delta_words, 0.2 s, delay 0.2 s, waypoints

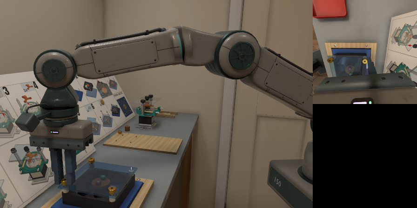R -183 266 474, 0 100 0, -99 1 17, 15. Base. Camera 341, 0 22 98, 100 -2 0

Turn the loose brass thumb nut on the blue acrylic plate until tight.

R down 1 away 1 cw 42 close 15 B500500500
